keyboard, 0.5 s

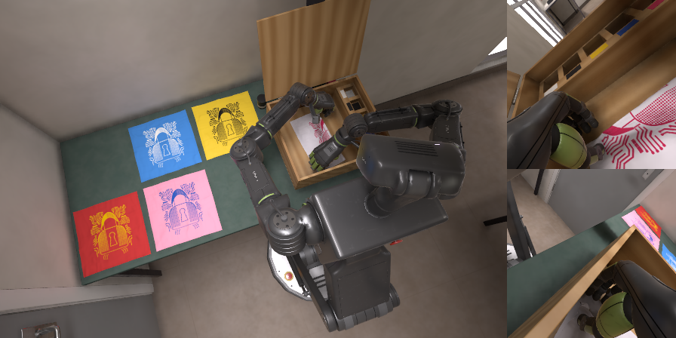R 233 1163 409, 1 100 1, -82 1 -58, 29, tips 15 25 125, 21 69 125, 4 69 125, -13 68 122, -28 71 110. L 238 1163 626, 0 100 0, -94 0 -33, 24, tips 15 -27 124, 21 -66 126, 4 -66 126, -13 -67 122, -27 -69 109. Base. Camera 1194, -3 95 32, 100 3 0

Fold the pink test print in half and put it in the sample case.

R> a1 r19 w1 x1 L> r20
